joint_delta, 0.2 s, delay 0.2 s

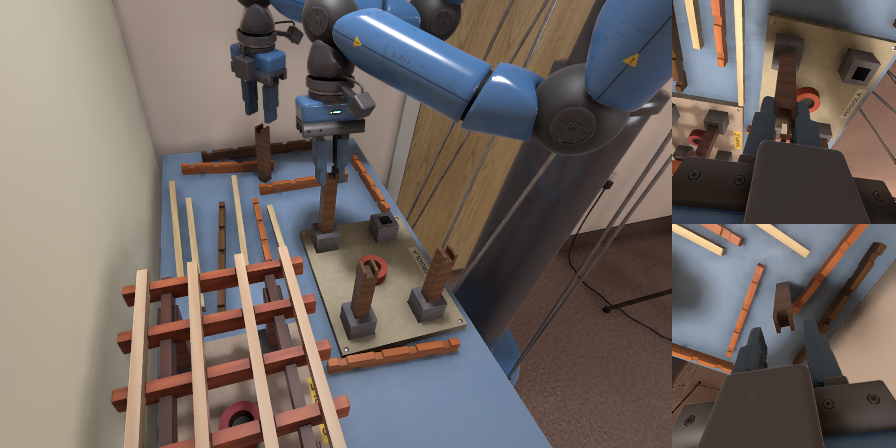R joints 8 -3 106 0 -103 -47, 415 -264 929, 0 0 -100, 62 -78 0, 40. L joints -47 5 97 -8 -110 -45, 343 -24 934, 0 20 -98, -100 0 0, 21. Torso joints 816. Base. Camera 515 464 1299, -27 -69 -68, -95 30 8

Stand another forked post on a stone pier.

L499498483501518503490 B500500500
